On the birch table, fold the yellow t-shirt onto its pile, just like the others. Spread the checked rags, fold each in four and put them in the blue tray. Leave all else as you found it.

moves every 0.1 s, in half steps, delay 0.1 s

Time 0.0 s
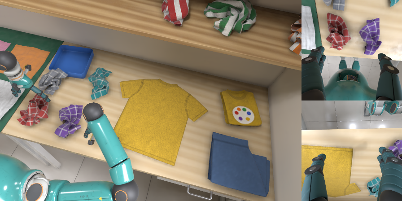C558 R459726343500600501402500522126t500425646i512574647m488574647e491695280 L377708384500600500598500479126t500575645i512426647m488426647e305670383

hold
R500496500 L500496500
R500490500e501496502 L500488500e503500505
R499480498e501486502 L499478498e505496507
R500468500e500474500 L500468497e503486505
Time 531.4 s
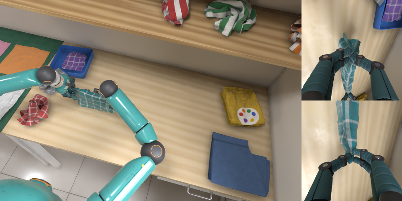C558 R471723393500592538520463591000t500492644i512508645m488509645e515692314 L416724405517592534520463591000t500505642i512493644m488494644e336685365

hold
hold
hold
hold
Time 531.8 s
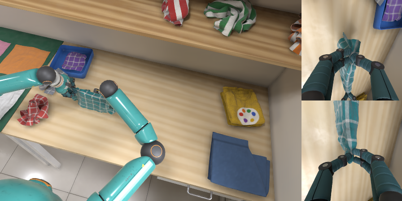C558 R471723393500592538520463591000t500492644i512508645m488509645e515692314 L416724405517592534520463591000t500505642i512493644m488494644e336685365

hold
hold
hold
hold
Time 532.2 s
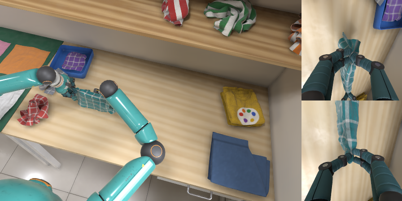C558 R471723393500592538520463591000t500492644i512508645m488509645e515692314 L416724405517592534520463591000t500505642i512493644m488494644e336685365

hold
hold
hold
hold
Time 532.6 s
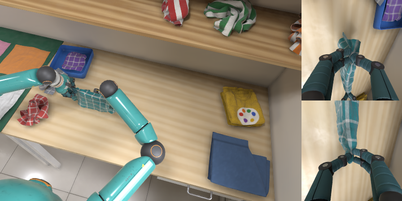C558 R471723393500592538520463591000t500492644i512508645m488509645e515692314 L416724405516592534520463591000t500505642i512493644m488494644e336685365

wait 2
R499504498 L499504498
R499510496 L499510496502500499500
R498514494 L499514496
R498514494503500501500 L500514494502500499500
R498514492504500501500 L500514494502500499500
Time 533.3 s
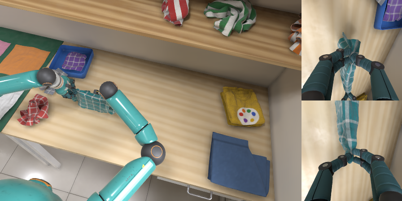C558 R470725392500592538520462591000t500492644i512508645m488509645e516694314 L416726404517592535520462590000t500505642i512493644m488494644e335686365

R499516490 L498516492504500499500
R496516489502500499500 L496518489
R496516487504500499500 L496518487502500499500
R497518484 L498516486504500499500
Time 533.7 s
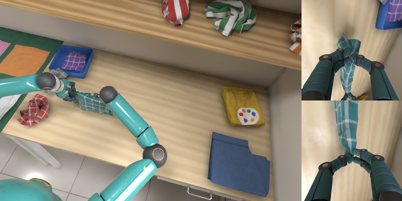C558 R470729390500591541520460590000t500492644i512508645m488509645e517696311 L416730402517591537520460589000t500505642i512493644m488494644e333688365

R496516480504500499500 L496516482504500499500
R495516477 L495518478504500501500
R497516476504500499500 L495518477504500501500
R494518475504500501500 L494516475504500499500
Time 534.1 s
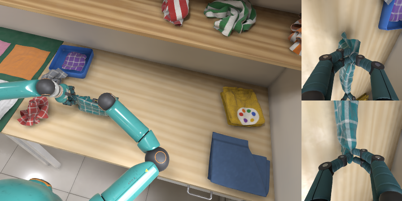C558 R469732386501590543519457588000t500492644i512508645m488509645e520698308 L415734398518590540520457588000t500505642i512493644m488494644e331690365

R493518473504500501500 L493518473504500499500
R493520471504500499500 L495522470504500499500
R495524470504500499500 L495524470506500498500
R494526468504500499500 L495526470
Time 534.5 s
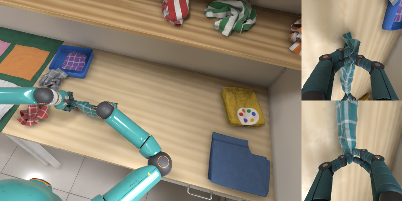C558 R468736381501589546519455587000t500492644i512508645m488509645e522700306 L414737393518589542519454587000t500505642i512493644m488494644e328692364

R494528468504500499500e513508481 L492530469504500499500e491510497
R492530467504500499500e513508481 L492530469504500499500
R492532467504500501500 L492532469504500501500
R494530468504500501500 L492532469504500501500
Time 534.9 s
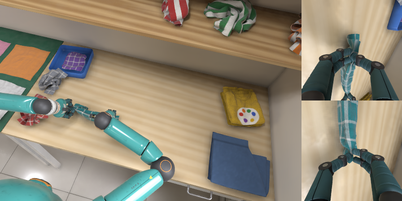C558 R466743373502587550519451585000t500492644i512508645m488509645e525703300 L412744385519587546519451585000t500505642i512493644m488494644e326696363

R494528468504500499500 L494528468504500499500
R492528469504500499500 L494526468504500499500
R493526471 L495524470504500499500
R493520473502500499500 L493522473
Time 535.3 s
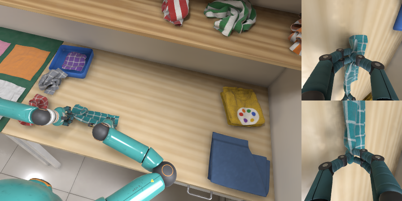C558 R464749366502585552519448584000t500492644i512508645m488509645e527707297 L411750379520585549519448583000t500505642i512493644m488494644e325700363

R496518474502500499500 L494520475502500499500
R495516477502500499500 L495516478
R495514478502500499500 L495514478502500499500
R496510482 L496512480
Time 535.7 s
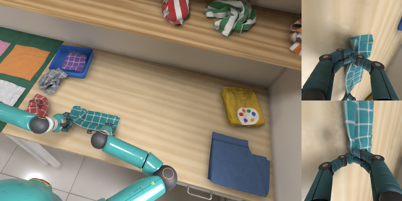C558 R463753361503584554518447583000t500492644i512508645m488509645e528709295 L409754373520584550518447583000t500505642i512493644m488494644e325703362

R496510482 L496510482
R497508484 L497510484
R498508486 L498508486502500499500
R498506488502500499500 L498506488e503500501
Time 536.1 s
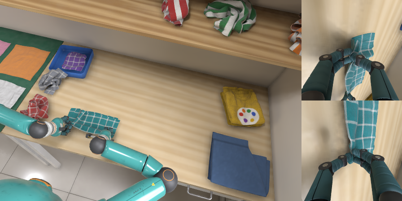C558 R462755357503584554518447583000t500492644i512508645m488509645e528711293 L409756370520584550518446582000t500505642i512493644m488494644e325705362

R499504490 L497504490
R498502494
hold
L500502500
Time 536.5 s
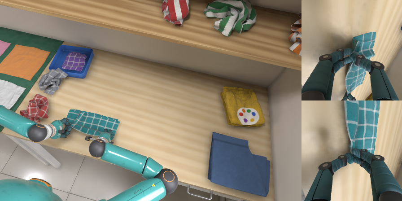C558 R462756356503584555518446582000t500492644i512508645m488509645e528711293 L408757368521583551518445582000t500505642i512493644m488494644e325705362

hold
hold
hold
R499500498 L499500498
R501502496 L499500496
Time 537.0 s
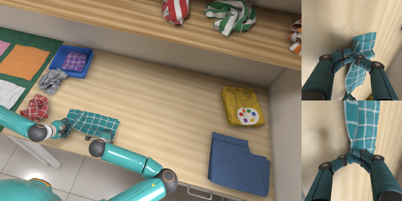C558 R462756356503584555518446582000t500492644i512508645m488509645e528711293 L408757368521584551518446582000t500505642i512493644m488494644e325705362

R502502493 L496502495
R500502494 L496502493
R500502494 L496502493
R500502494 L498500494
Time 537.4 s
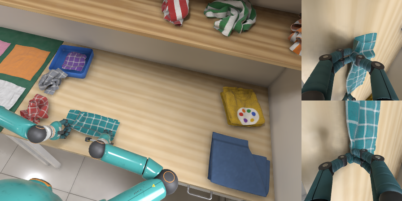C558 R462757354503584555518446582000t500492644i512508645m488509645e529712292 L407758367521584551518446582000t500505642i512493644m488494644e325705362

R500500494 L498500494
R500500494e502492499 L498500494
R500500494 L496500495
Rt500524485m500480491 L496500495i500517492
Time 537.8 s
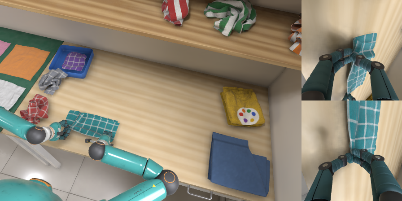C558 R462757353503584555518446582000t500492644i512508645m488509645e529710292 L407758365521583551518446582000t500505642i512493644m488494644e325706362

R501500496t500518490i500485493m500485494 L499498496t500486493i500512495m500512495
R501498496t500503498i500498499m500497499 L499496498t500501500i500501500m500499500
R501496496t500493502i500506501m500504501 L499496496t500511503i500492502m500491502
R501494496t500491502i500508501m500506501 L497496497t500512503i500491502m500491502
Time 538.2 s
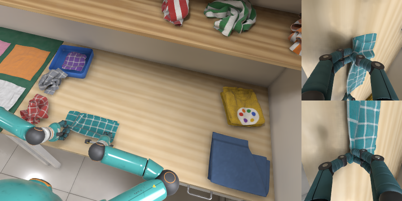C558 R462756352503584555518446582001t500491644i512508645m488510645e529710291 L407757365521584551518446582000t500507643i512492645m488492645e325705362

R501494496t500489502i500510501m500508501 L496494495t500513503i500489502m500489502
R501496496t500494501i500506501m500505501 L496494495498500501500t500507501i500494501m500494501
R500496494498500501500t500496500i500504500m500504500 L496496495496500501500t500504500i500496500m500495500
R502496493496502501500t500497500i500503500m500504500 L496496493494500502500t500503500i500497500m500497500
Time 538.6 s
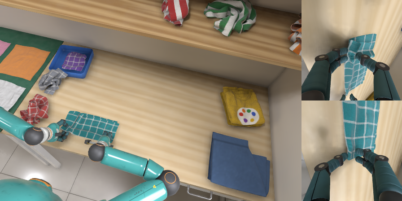C558 R462755351503584554518446582019t500481646i512517646m488517647e530709291 L406756364520584550518447583020t500519645i512482647m488482647e324705362

R502494493494502502500t500498500m500503500 L494494494494500502500
R503494491494500500500t500498500i500503500m500503500 L494492494492500502500t500502500i500497500m500498500
R504494492494500500500i500502500 L494492496492500502500m500498500
R504494494494500502500t500498500i500502500m500502500 L493492498492500502500t500502500i500498500m500498500
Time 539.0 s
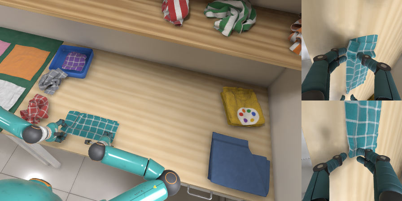C558 R463754349503586551519449584024t500479646i512520646m488520647e530708291 L405755362519587546519451585025t500522645i512480646m488480647e324704362

R505494496494500502500 L494492502492500502500
R503492497494500502500i500501500 L497488503494500502500t500502500i500498500m500498500
R503488501492500502500t500499500i500501500m500501500 L497486503494500500500
R503486503492500501500t500499500i500502500m500501500 L497482505492500501500
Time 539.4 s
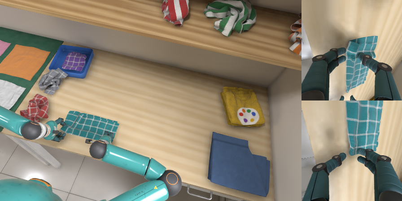C558 R464752348501589546520454587028t500477646i512522646m488522647e531705290 L403752362518589541519456588029t500524645i512477647m488478647e322701362

R503486503494500500500t500499500i500501500m500501500 L496482508492500502500m500499500
R506486505494500502500t500499500i500501500m500501500 L497480509494500502500t500501500i500499500m500499500
R506484506494500502500t500499500m500501500 L499480509494500502500
R504482507494500500500t500499500i500501500m500501500 L499480509492500502500t500501500i500499500m500499500e496478501
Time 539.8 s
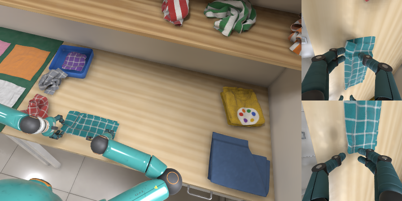C558 R465749349500591542520459589030t500476646i512523646m488523647e531703291 L403748364517592536520461590031t500525645i512477647m488477647e321698362

R504482507494500500500m500501500 L499482511492500502500t500501500i500499500
R504482507492500502500t500499500i500501500m500501500 L501484510492500501500t500501500i500499500m500499500
R506484506492500502500i500501500m500501500 L501484508492500501500
R506484506494500502500t500499500i500501500m500501500 L501486508492502502500t500501500i500499500m500499500
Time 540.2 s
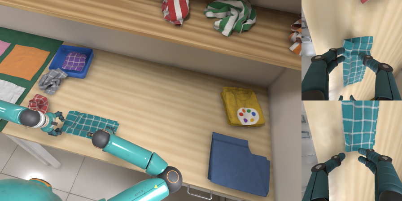C558 R466745350500593538521463591032t500475646i512524647m488524647e531701292 L403745366516594531520466592033t500526645i512476647m488476647e320695362

R506484506494498502500i500501500 L502488508494502502500
R507486508492500502500t500499500i500501500m500501500 L502488508494502502500t500501500i500499500m500499500
R507486508492500502500 L502488508492504502500
R507486508492500502500t500499500i500501500m500501500 L503488510492504502500t500501500i500499500m500499500
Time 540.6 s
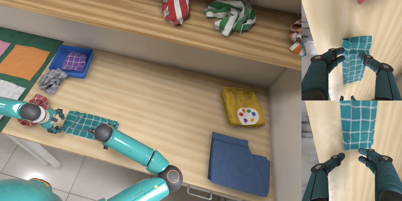C558 R467742352498595532521469593034t500474646i512525647m488525647e531698293 L403742367515596526523472593035t500527645i512475647m488475647e321692362

R509488508494500502500 L503488510494504502500
R507488508494500502500t500499500i500501500m500501500 L503490510494504502500i500499500m500499500
R507488510492500502500 L503490510492504502500
R507488510492500502500i500501500m500501500 L505490509492506502500
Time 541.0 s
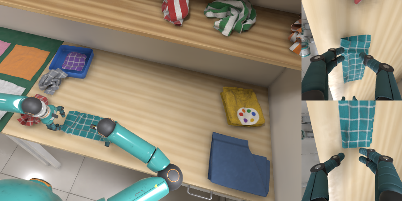C558 R469739354496596527522474594036t500473646i512526647m488526647e530697294 L404739369514597520526477594036t500527645i512474647m488474647e321691362

R509490510494498502500 L505490509494506502500
R511490509494498502500 L503492510494506502500t500501500i500499500m500499500
R511490509492500502500 L503492510494506502500
R509490510492500502500t500499500i500501500m500501500 L506492511494506502500
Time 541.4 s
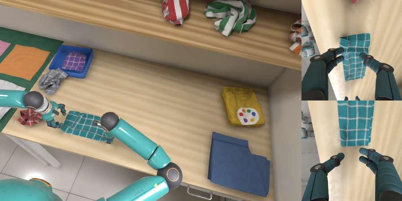C558 R471737355494597522522480595036t500473646i512526647m488526647e530696295 L405737371513598515531482593037t500528645i512473647m488473647e323690363

R507490510494500502500 L505492509494506502500
R509490510494500502500 L505494509494506502500
R509492510494500502500 L505494509494506502500
R509494510495500504500 L505494509494506502500
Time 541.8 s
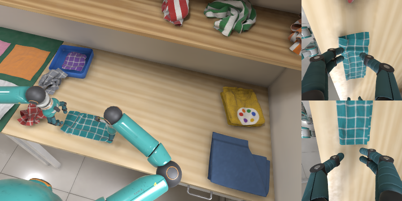C558 R473735357492598518522484596038t500472646i512527647m488527647e529695296 L406736373512599510535486592038t500528645i512473647m488473647e325690363

R509494510495500504500 L505494509494506502500
R509492510494500502500 L505496509496506501500
R507492510494500502500 L507496508496506501500
R507494508494500502500 L506496506496506501500t500501500m500499500
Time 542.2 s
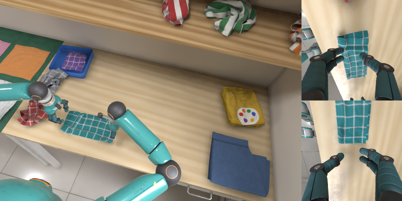C558 R475733359490599514522489597038t500472646i512527647m488527647e528694297 L407735375511599506540490591038t500528645i512473647m488473647e327689364

R509496508496500501500 L506496506496506501500
R509496508496500501500t500499500i500501500m500501500 L504496507496506501500
R506496506496500501500 L504498507496506501500
R506496506496500501500 L504498505496504501500
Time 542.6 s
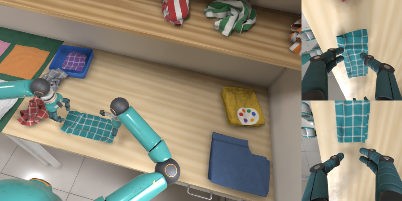C558 R476732361489599510522492597039t500472646i512528647m488528647e528694298 L408734376511599502544493589039t500529645i512473647m488472647e329689364

R506496506497500503500 L504498505498504501500
R506496506497500503500 L504498505498504501500
hold
hold
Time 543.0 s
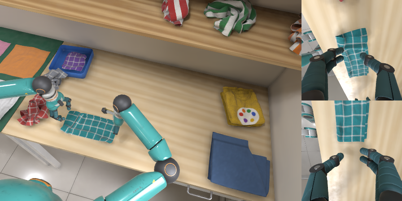C558 R477731362487599508522495597040t500471646i512528647m488528647e527694299 L409734377510599501546495589039t500529645i512473647m488472647e330689364

hold
L506500498501506502500
R503500497 L512500498501514502500
R505500496 L516502499501520502500
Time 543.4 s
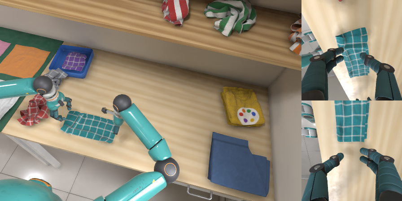C558 R477731362487599508522495597040t500471646i512528647m488528647e528694299 L410734377509600500551495586039t500529645i512473647m488472647e332689365

R505498496 L518502498501522502500
R505498496 L520502498501524502500
R505498496 L520502498499526503500
R505500496 L522504497499528503500
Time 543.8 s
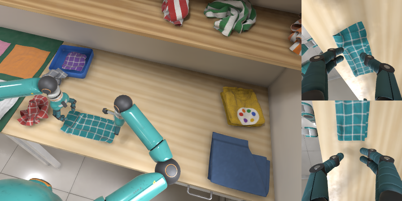C558 R479731361487599508522495597040t500471646i512528647m488528647e528694298 L414734377508600499565496576039t500529645i512473647m488472647e337689365

R507500496 L524506497501528502500
R507498496 L525508498501530502500
R507498496 L527508498501532502500
R507498496 L527508498501532502500
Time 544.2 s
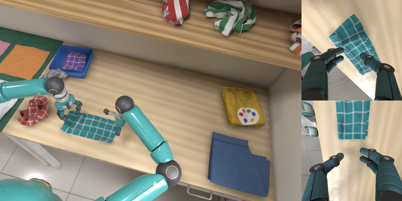C558 R480731360487599508522495597040t500471646i512528647m488528647e529693296 L419736376505600497581497559039t500529645i512473647m488472647e343690366

R507498496 L524510497501532502500
R509498495 L524512497501532502500
R509498495499498498500 L524512497501532502500
R507498496 L523512495501532502500
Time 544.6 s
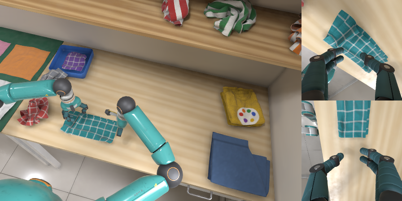C558 R482730359488599508522495597040t500471646i512528647m488528647e530693295 L425738375503600497593499538039t500529645i512473647m488472647e350691366

R506498494500500500500 L522514495501530502500
R508498493 L520514498501530502500
R508498493 L520514498501530502500
R509498495 L518516496501530502500
